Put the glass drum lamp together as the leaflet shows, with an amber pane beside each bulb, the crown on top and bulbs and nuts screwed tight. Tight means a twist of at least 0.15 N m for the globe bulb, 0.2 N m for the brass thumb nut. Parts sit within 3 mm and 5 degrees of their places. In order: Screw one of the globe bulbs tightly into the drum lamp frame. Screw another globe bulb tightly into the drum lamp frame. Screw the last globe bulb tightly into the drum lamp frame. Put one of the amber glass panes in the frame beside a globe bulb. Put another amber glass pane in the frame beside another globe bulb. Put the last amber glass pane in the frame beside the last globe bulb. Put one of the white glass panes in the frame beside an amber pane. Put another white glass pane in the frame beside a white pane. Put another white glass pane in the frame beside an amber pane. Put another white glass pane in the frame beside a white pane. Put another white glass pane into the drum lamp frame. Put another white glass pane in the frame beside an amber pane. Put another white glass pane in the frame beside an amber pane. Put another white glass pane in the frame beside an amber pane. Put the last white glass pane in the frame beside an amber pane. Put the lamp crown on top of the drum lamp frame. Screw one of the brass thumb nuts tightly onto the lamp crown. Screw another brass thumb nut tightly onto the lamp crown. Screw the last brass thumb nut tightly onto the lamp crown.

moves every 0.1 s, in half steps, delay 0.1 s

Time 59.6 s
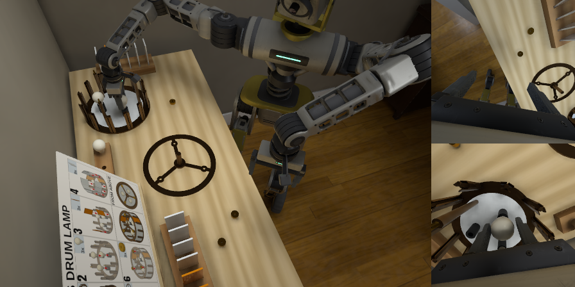C554 R414721457500600500517500401053e453645513 L546682353500600500405500531110e606595376

R500500500498390500500e502502502
R500500500500390500500
R500500500500392502500
R500500500500392500500e500498500
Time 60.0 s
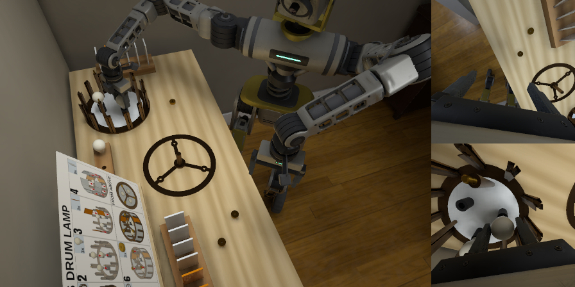C554 R414721457500600500584500445053e453645513 L546682353500600500405500531110e606595376

R500500500500390500500
R500500500500390500500e502502502
R500500500500390500500
R500500500500390500500
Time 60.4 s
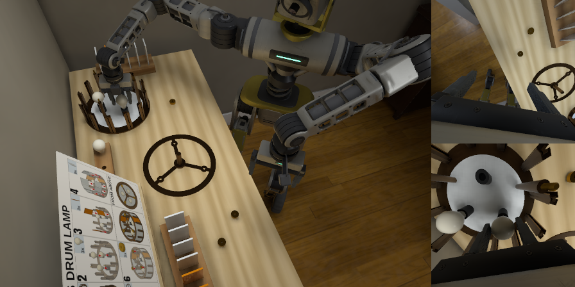C554 R414721457500600500597500524053e453644513 L546682353500600500405500531110e606595376

R500500500500390500500e500498498
R500500500500392500500
R500500500500392500500e502502500
R500500500500390500500
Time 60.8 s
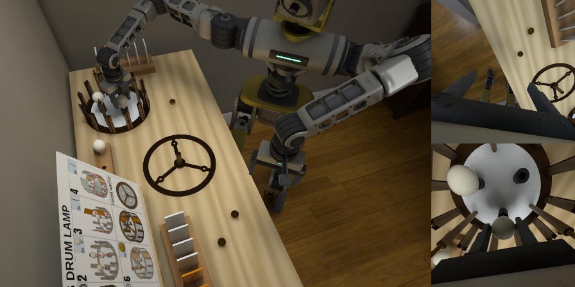C554 R414721457500600500549500587053e453643513 L546682353500600500405500531110e606595376

R500500500500390500500e500504498
R500500502500398500500
R500500502500436500500
R500500500500476500460
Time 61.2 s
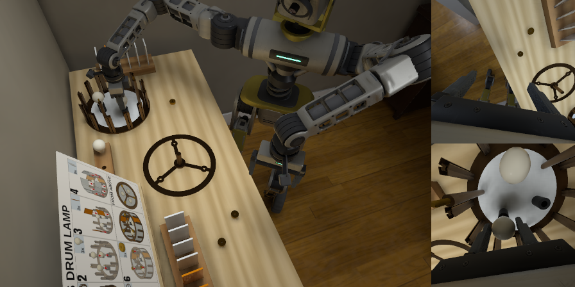C554 R414721457500600500472500596053e454644513 L546682353500600500405500531110e606595376

R500500498500496500460
R500500498500500500490
R500500498500500500490
R500500498500500500490
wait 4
R500500498500544500500
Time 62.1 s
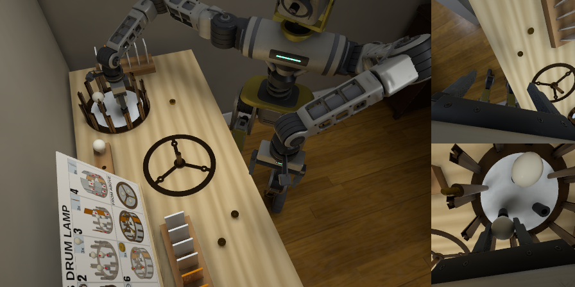C554 R414721457500600500462500592044e454643513 L546682353500600500405500531110e606595376

R500500498500586500500e502502500
R500500498500602500500
R500500498500604500500e500504498
R500500500500604500500
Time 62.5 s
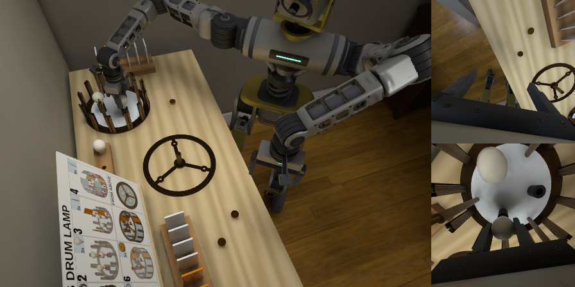C554 R414721457500600500521500598044e453643513 L546682353500600500405500531110e606595376

R500500500500604498500e500506498
R500500500500604498500
R500500500500604500500
R500502500500604500500e500502498
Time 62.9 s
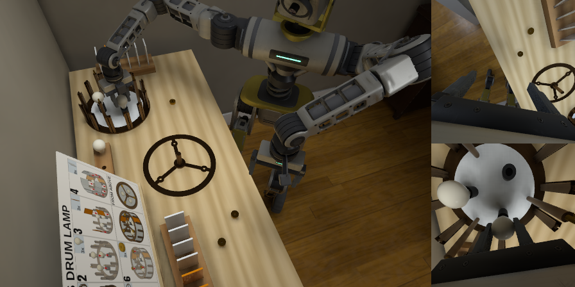C554 R414721457500600500583500555044e454644513 L546682353500600500405500531110e606595376

R500502500500604500500
R500502500500604500500e502506502
R500502500500604498500
R500502500500604498500
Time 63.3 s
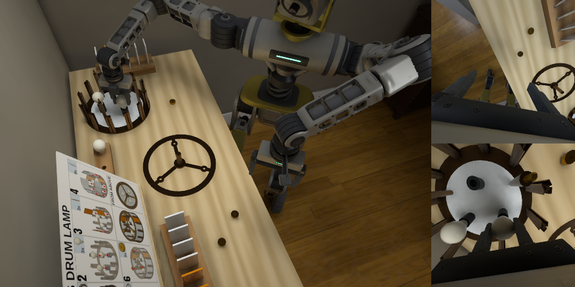C554 R414721457500600500598500481044e454644514 L546682353500600500405500531110e606595376

R500502500500604498500e500506498
R502502500500604498500
R502502500500604500500
R502502500500604498500e500500500
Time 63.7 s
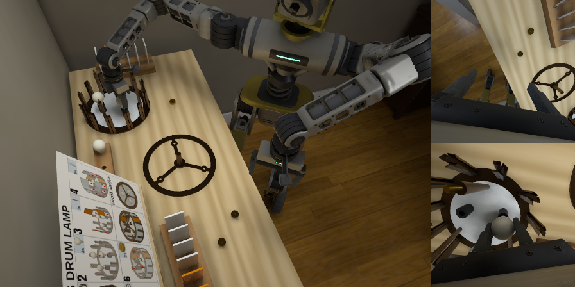C554 R414721457500600500557500418044e454645514 L546682353500600500405500531110e606595376

R502502500500604498500
R502502500500604500500e502506502
R502502500500602500500
R502502498500602498500e502506502
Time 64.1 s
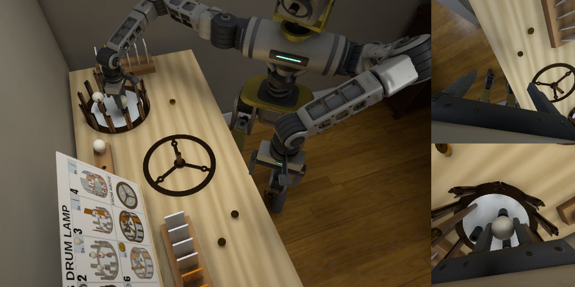C554 R414721457500600500483500401044e454645514 L546682353500600500405500531110e606596376

R502502498500604500500
R502502498500604500500
R502502498500604500500e500502500
R502502498498604500500
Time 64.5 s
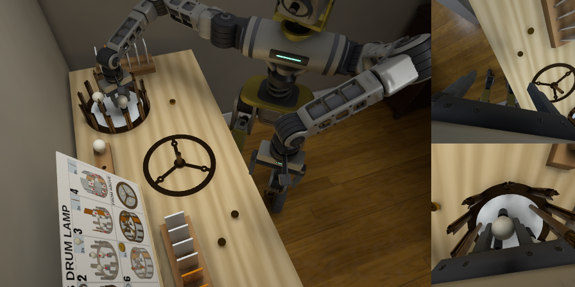C554 R414721457500600501419500441044e454645513 L546682353500600500405500531110e606595376

R502502498498604500500e502508502
R500502498500604500500
R500502498500596500500
R500502498500562500500e500502500
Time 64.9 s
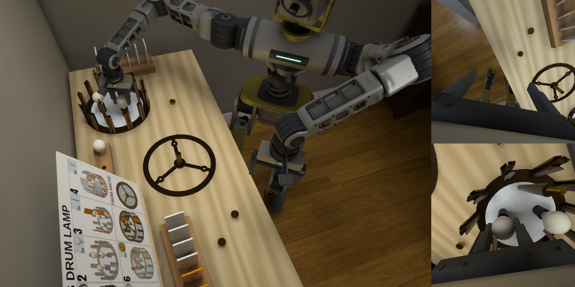C554 R414721457500600500401500515044e454646514 L546682353500600500405500531110e606596376

R500502498500524500510
hold
R500500498500496500500
R500500500500486500500
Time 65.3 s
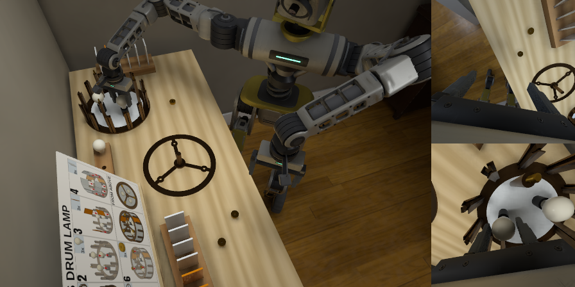C554 R414722457500600500406500533054e454646514 L546682353500600500405500531110e607596376

R500500500498472500500
R500500500498440500500
R500500500500408500500e502502502
R500500500500394500500
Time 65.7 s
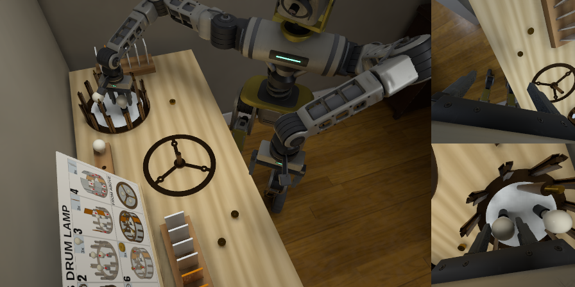C554 R414722457500600500400500500054e454646514 L546682353500600500405500531110e607596376

R498500500500390500500
R500500500500390500500e500498500
R500500500500390500500
R500500500500390502500e500498500
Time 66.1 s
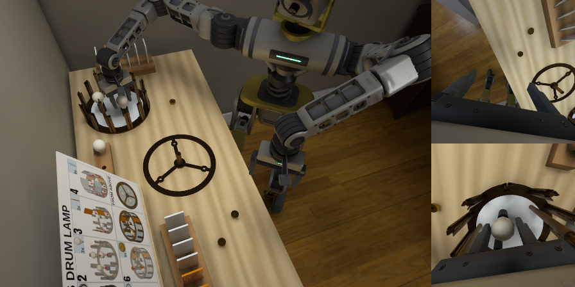C554 R414722457501600500432500427054e454646513 L546682353500600500405500531110e606595376

R500500500500390502500
R500500500500392500500e500498500
R500500500500392500500
R500500500500390500500e502502502
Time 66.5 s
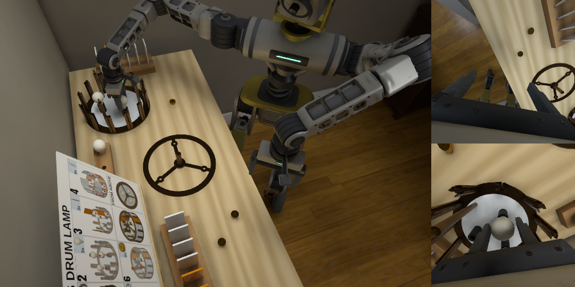C554 R414722457500600500506500400054e453645513 L546682353500600500405500531110e606595376

R500500500500390500500
R500500500500390500500
R500500500500390500500e502500502
R500500500500390500500
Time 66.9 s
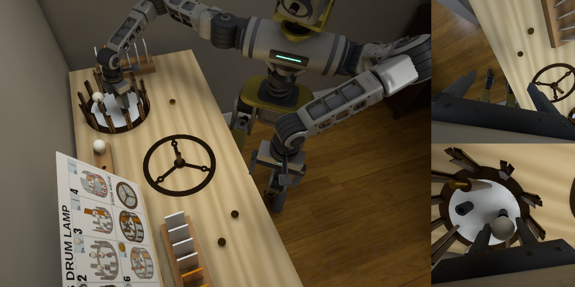C554 R414722457500600500578500437054e453644513 L546682353500600500405500531110e606595376

R500500500500392500500
R500500500500392498500e502500502
R500500500500390498500
R500500500500390500500
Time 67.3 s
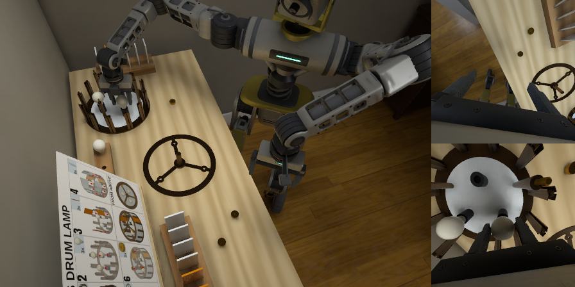C554 R414721457500600500599500513054e453644513 L546682353500600500405500531110e606595376

R500500500500390500500e502500502
R500500500500390500500
R500500500500392500500
R500500498498390500500e500496498
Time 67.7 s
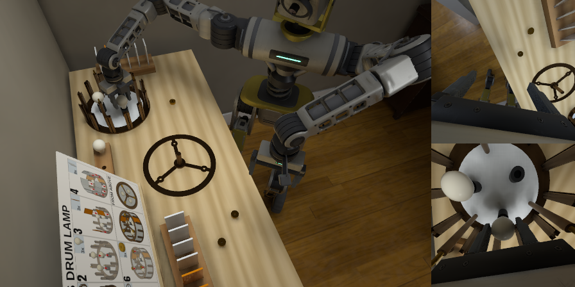C554 R414722457500600500558500582054e453644513 L546682353500600500405500531110e606596376

R500500500500390500500
R500500502500392500500e502502498
R500500500500398500500
R500500500500434500500
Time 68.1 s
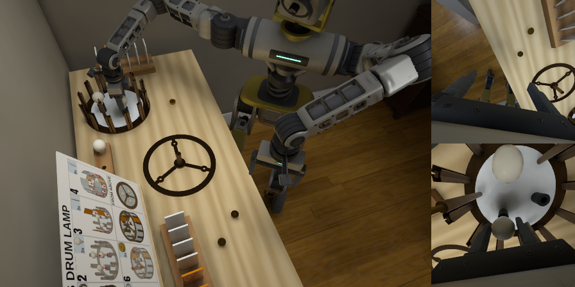C554 R414722457500600500481500598054e453643513 L546682353500600500405500531110e606595376

R500500500500476500460
R500500500500496500460
R500500498500500500490
R500500498500500500490
R500500498500500500490
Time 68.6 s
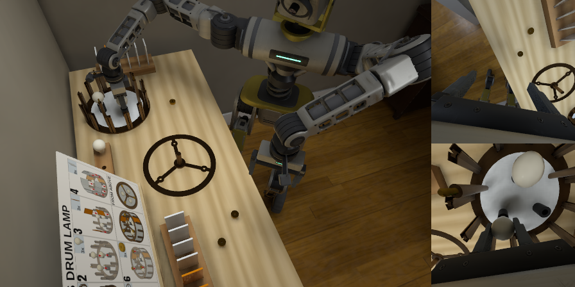C554 R414722457500600500462500592042e453643513 L546682353500600500405500531110e606595376

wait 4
R500500498500544500500e504506500
R500500498500588500500
R500500498500604500500
R500500500500604500500e502506500
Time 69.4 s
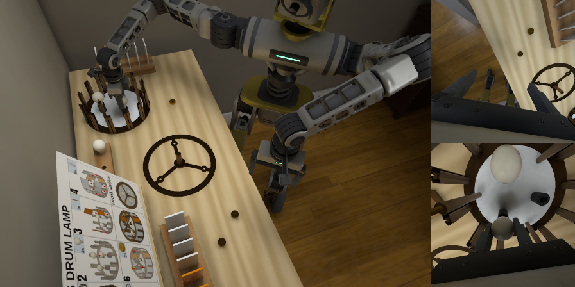C554 R414722457500600500502500600042e453643513 L546682353500600500405500531110e606595376

R500502500500604500500
R500502500500604500500
R500502498500604500500e500504498
R500502500500604500500
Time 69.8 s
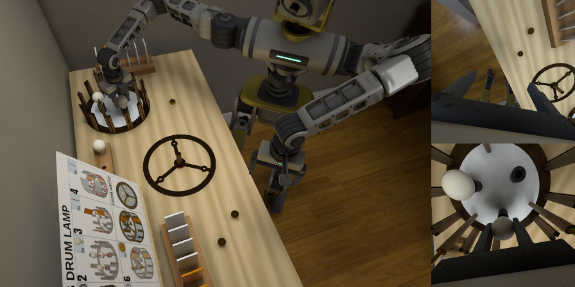C554 R414722457500600500571500570042e453644513 L546682353500600500405500531110e606595376

R500502500500604500500
R500502500500604500500e500504498
R500502500500604500500
R500502500500604500500
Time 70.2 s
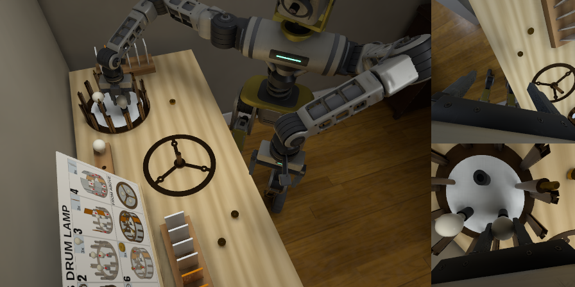C554 R414722457500600500600500500042e453644513 L546682353500600500405500531110e606595376

R500502500500604500500e502504502
R500502500500604498500
R500502500500604498500
R500502500500604500500e502504502
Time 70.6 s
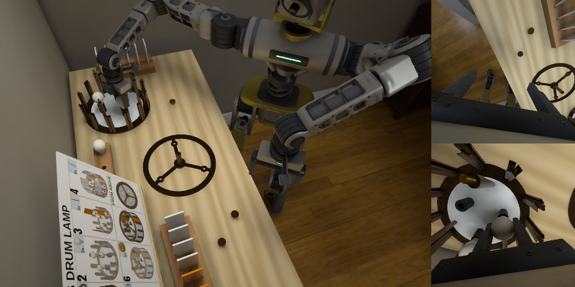C554 R414722457500600500571500430042e453645513 L546682353500600500405500531110e606595376

R500502500500604500500
R500502498500604500500
R500502498500604500500e502504502
R500502500500602500500
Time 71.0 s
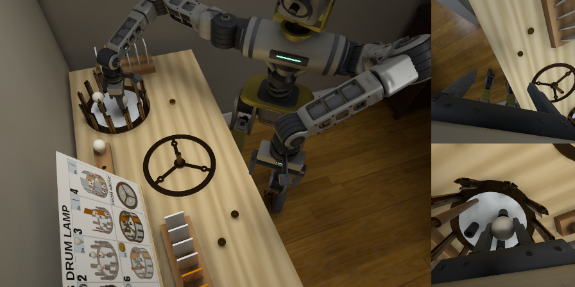C554 R414722457500600500502500400042e453645513 L546682353500600500405500531110e606595376

R500502500500602500500
R500502498500604500500e502506502
R500502498500604500500
R500502498500604500500
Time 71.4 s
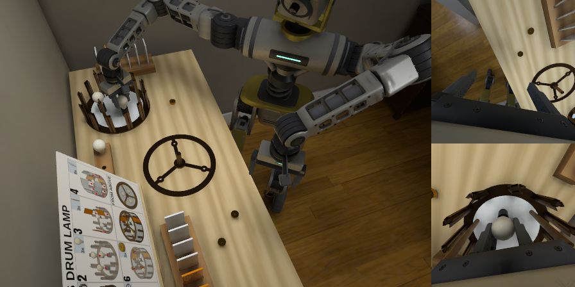C554 R414722457500600500432500427042e454646513 L546682353500600500405500531110e606595376

R500502498500604500500e500500500
R500502498500604500500
R500502498500604500500e502508502
R500502498500596500500
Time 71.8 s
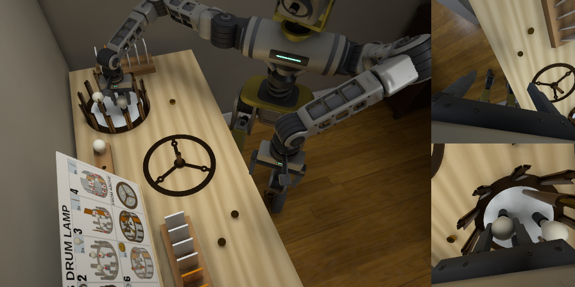C554 R414722457500600500400500496042e454646513 L546682353500600500405500531110e606595376

R500502498500562500500
R500502498500524500511
hold
R500500500500498500500
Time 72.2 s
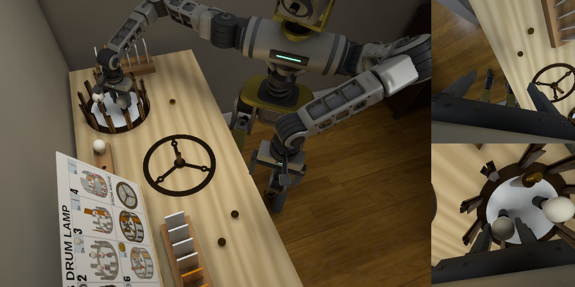C554 R414722457500600500406500533053e454647514 L546682353500600500405500531110e606595376

R500500500500488500500
R500500500500472500500
R500500500500438500500
R500500500500408500500e500500500
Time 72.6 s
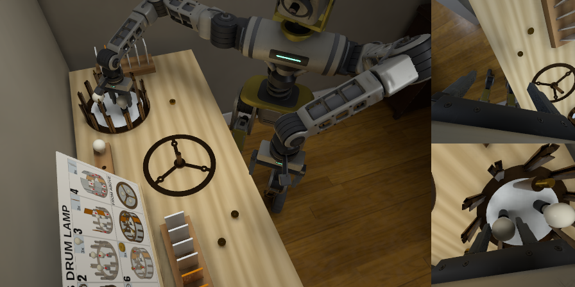C554 R414722457500600500402500518053e454646513 L546682353500600500405500531110e606595376

R500500500500394500500
R500500500500390500500e502502502
R500500500500390500500
R500500500498390500500
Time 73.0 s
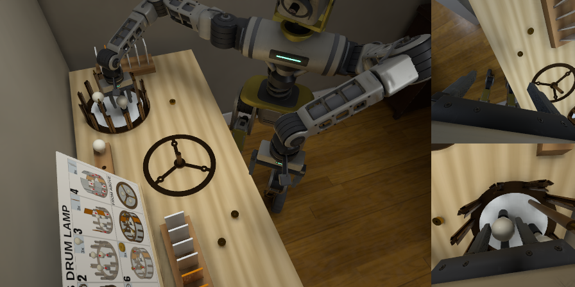C554 R414722457500600500418500443053e454646513 L546682353500600500405500531110e607595376

R500500500500390500500e500498500
R500500500500390500500
R500500500500392500500e500500500
R500500500500392500500
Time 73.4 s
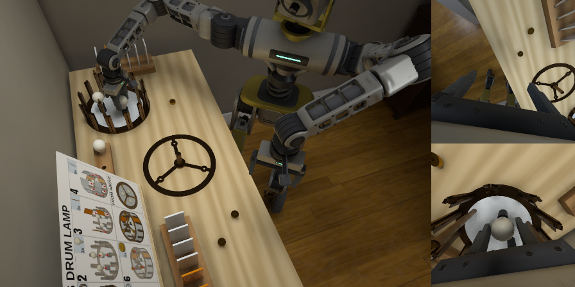C554 R414722457500600500486500401053e453645513 L546682353500600500405500531110e606595376

R500500500498390500500e502502502
R500500500498390500500
R500500500500390500500
R500500500500390500500e500496500
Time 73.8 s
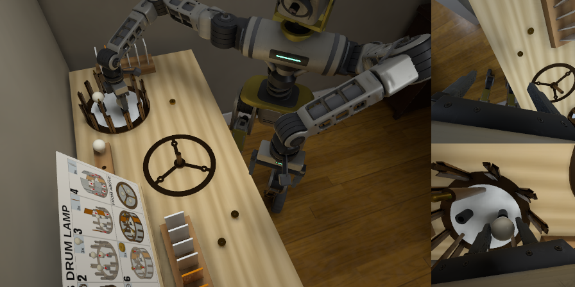C554 R414722457500600500563500422053e453645513 L546682353500600500405500531110e606595376

R500500500500392500500
R500500502500392500500e502502502
R500500500500390500500
R500500500500390500500
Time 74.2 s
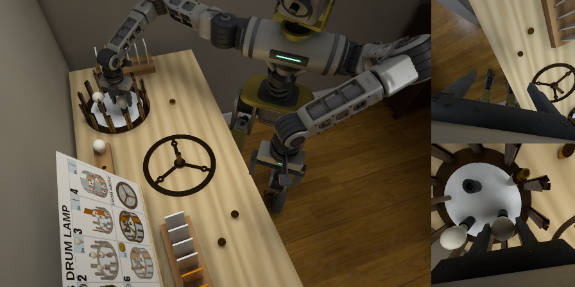C554 R414722457500600500600500492053e453644513 L546682353500600500405500531110e606595376

R500500500500390500500e500502498
R500500500500390500500
R500500500500392500500
R500500500500390500500e500500498
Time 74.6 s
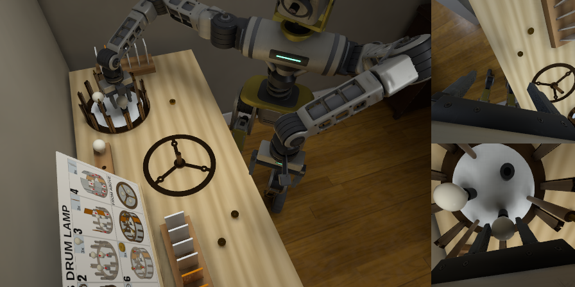C554 R414722457500600500573500568053e453644513 L546682353500600500405500531110e606595376

R500500498500390500500
R500500500500390500500
R500500500500390500500e502500498
R500500500500398500500
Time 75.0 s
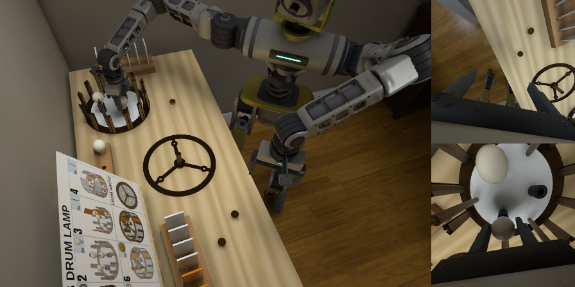C554 R414722457500600500500500600053e453643513 L546682353500600500405500531110e606595376

R500500500500436500500
R500500500500476498484
hold
hold
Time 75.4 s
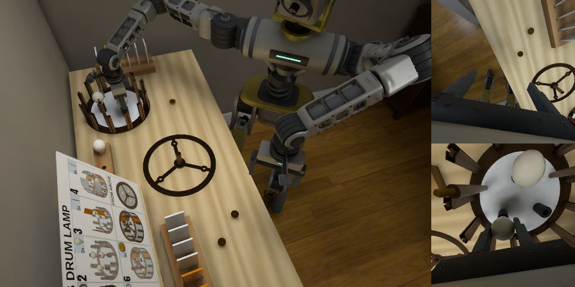C554 R414722457500600500462500593044e453643513 L546682353500600500405500531110e606595376

hold
R500500498500500500492
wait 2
R500500498500546500500e504506504
R500500498500590500500
R500500498500606500500
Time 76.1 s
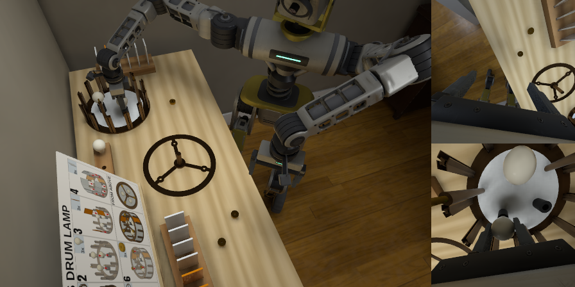C554 R414722457500600500484500599044e453644513 L546682353500600500405500531110e606595376

R500500500500608500500e502502500
R500500500500610500500
R500500500500608500500e502504502
R500500500500608500500
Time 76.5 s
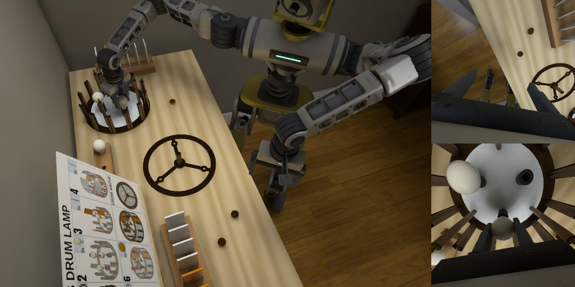C554 R414722457500600500560500580044e453644513 L546682353500600500405500531110e606595376

R500500500500608500500
R500500500502608500500e500502498
R500500500502608500500
R500500500500608500500e502506502
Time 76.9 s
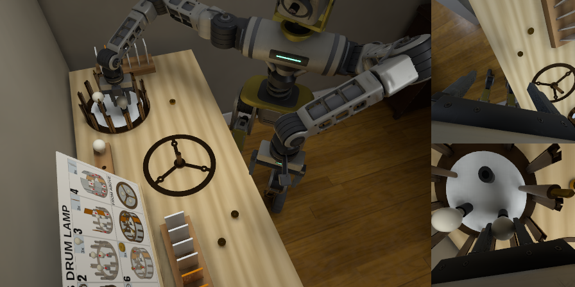C554 R414722457500600500599500512044e453644513 L546682353500600500405500531110e606595376

R500500500500608500500
R500500500500608500500
R500500500500608500500e500506498
R500500500500608500500
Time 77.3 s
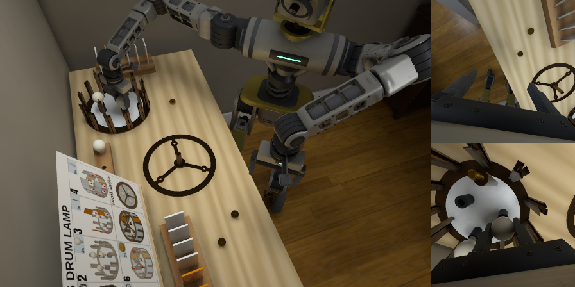C554 R414723457500600500578500437044e453644513 L546682353500600500405500531110e606595376

R500500500500608500500
R502500500500608500500e502502502
R502500500500608500500
R502500500500608498500e500504500
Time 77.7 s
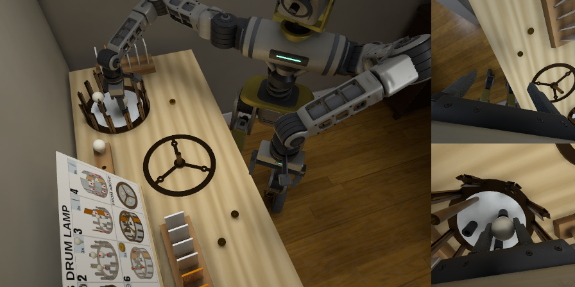C554 R414723457500600500508500400044e453645513 L546682353500600500405500531110e606595376

R502500498500604498500
R500500498500586500500
R500500498500568500500e502504502
R500500498500558500500
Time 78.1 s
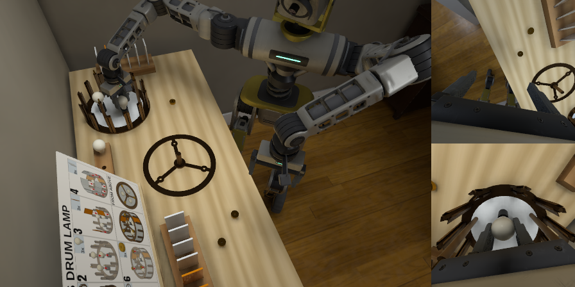C554 R414723457500600500442500418044e453645513 L546682353500600500405500531110e606596376

R500500498500556500500
R500500498500556500500
R500500498500558500500e502506502
R500500498500558500500
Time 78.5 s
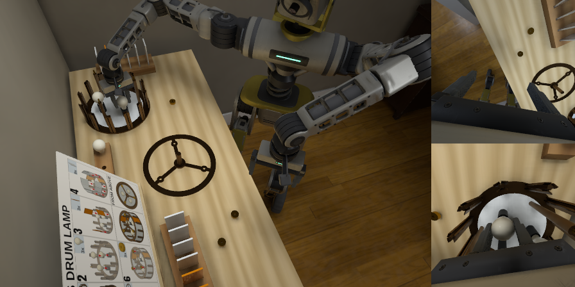C554 R414723457500600500414500448044e453645513 L546682353500600500405500531110e606595376

R500500500500554500500
R500500500500536500500
hold
hold
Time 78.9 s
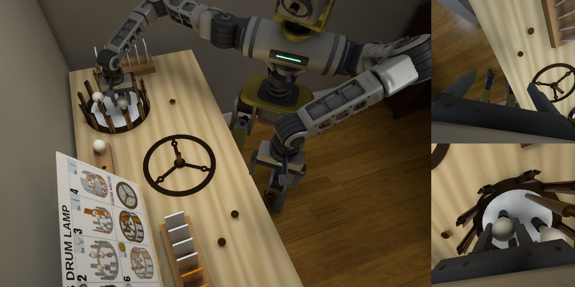C554 R414723457500600500403500475044e453646513 L546682353500600500405500531110e606595376

hold
hold
hold
R498500504
hold
hold
R500500500500500500500
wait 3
R500500502500500500511
R498500504
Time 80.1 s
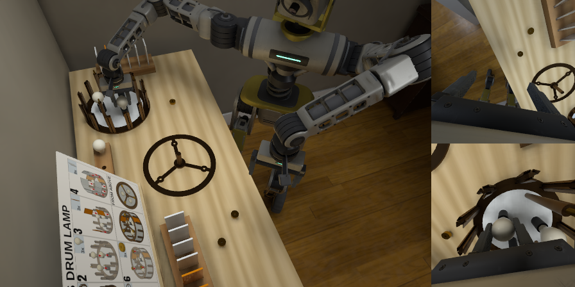C554 R414723457500600500403500475043e453646513 L546682353500600500405500531110e606595376

hold
R500496502
R500478500
R500458500
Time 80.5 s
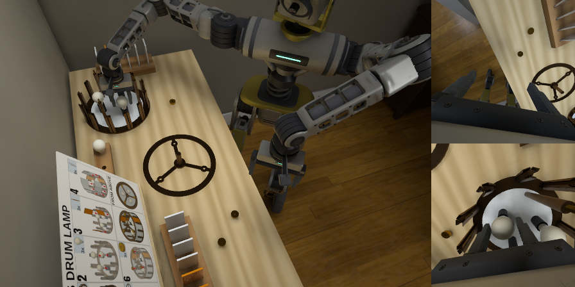C554 R414722457500600500403500475054e454646514 L546682353500600500405500531110e606595376

R500436498500498500500
R500418494500494500500e504498506
R497410482500482500500e496504494
R492414467500466500506
